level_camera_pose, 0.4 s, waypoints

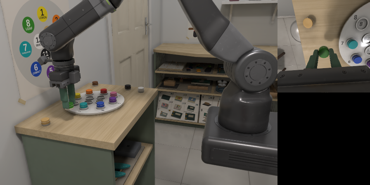R -248 310 768, 0 100 0, 30 0 95, 28. Base. Camera 383, -1 34 94, 100 3 0
R438578442500600500530500595028 B500500500

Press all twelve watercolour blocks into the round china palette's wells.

R434578464500600500530500595000
